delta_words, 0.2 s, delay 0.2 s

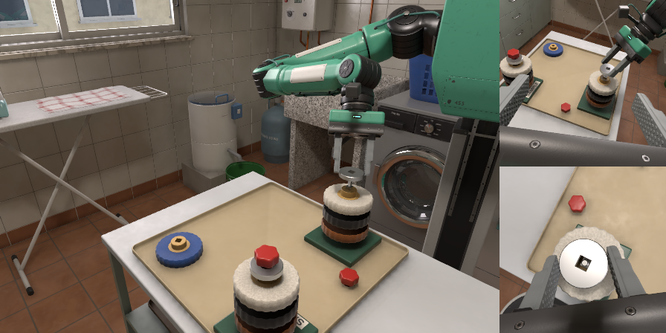R 214 337 672, -11 85 -51, -98 1 21, 51. L 408 142 437, -79 36 50, 54 4 84, 110. Base. Camera 533, 0 44 90, 100 1 0

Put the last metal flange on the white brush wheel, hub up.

R down 7 close 10 L right 0 B500500500
